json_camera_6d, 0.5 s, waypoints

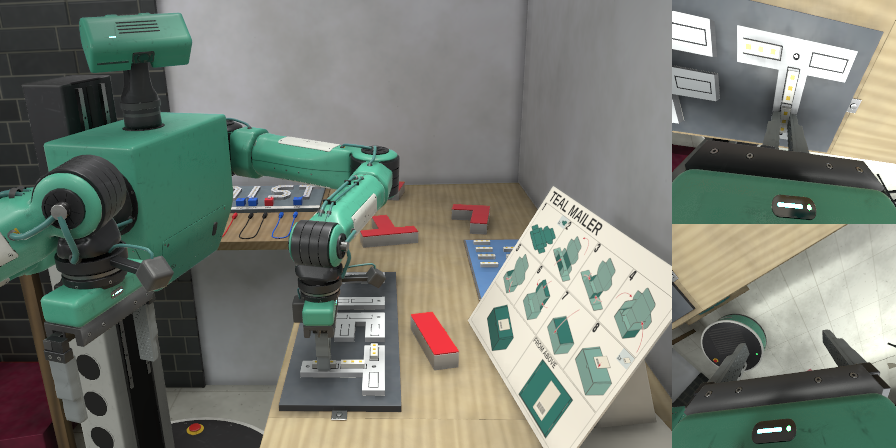R -243 168 701, 4 94 34, -35 33 -87, 110. L -20 226 1065, 4 94 34, -7 34 -94, 12. Base. Camera 606, -4 -94 -34
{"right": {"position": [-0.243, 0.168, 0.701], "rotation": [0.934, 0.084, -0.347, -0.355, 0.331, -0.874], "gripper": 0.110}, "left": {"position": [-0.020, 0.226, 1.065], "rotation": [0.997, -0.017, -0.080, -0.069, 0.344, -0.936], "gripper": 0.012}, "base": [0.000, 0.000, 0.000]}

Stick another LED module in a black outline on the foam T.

{"right": {"position": [-0.243, 0.168, 0.701], "rotation": [0.934, 0.083, -0.347, -0.355, 0.330, -0.875], "gripper": 0.110}, "left": {"position": [-0.020, 0.226, 1.065], "rotation": [0.997, -0.019, -0.081, -0.069, 0.341, -0.938], "gripper": 0.023}, "base": [0.000, 0.000, 0.000]}
